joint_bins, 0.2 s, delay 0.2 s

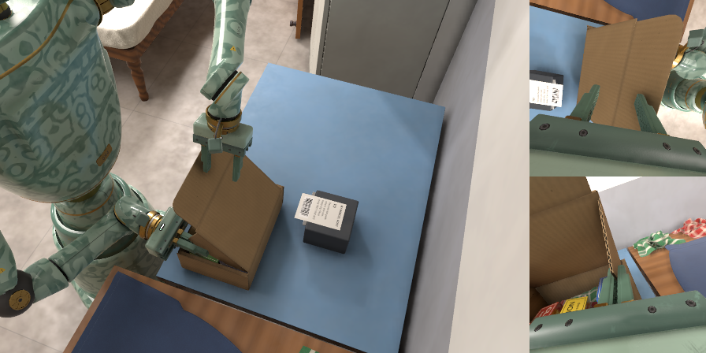R joints 28 29 -79 104 -36 -94 132, 466 -119 109, 100 -8 -1, -8 -99 -7, 3. L joints 112 18 -108 95 130 -74 1, 468 3 260, 0 -24 -97, -100 0 0, 57. Torso joints 350. Base. Camera 751 -496 1063, -20 53 -83, 94 35 0

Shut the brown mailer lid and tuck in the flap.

128 128 128 128 128 128 128 11 127 128 127 130 125 130 129 132 128 128 128 128
